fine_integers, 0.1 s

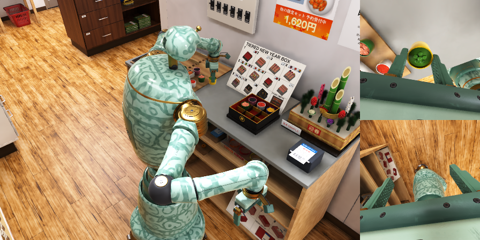R 165 -548 159, 1 0 -100, -94 -34 -1, 110. L 433 345 132, -1 0 -100, -35 -94 0, 46. Base. Camera -238 -1050 1112, 24 73 -65, 94 -34 -4
16470,-54755,15861,-25645,18039,-127,11000,43323,34510,13171,-30919,5555,118,4620,0,0,0

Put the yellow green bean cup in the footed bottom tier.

16463,-54752,15866,-25637,18032,-131,11000,45565,29544,13149,-30956,5574,62,4157,-10,-29,3
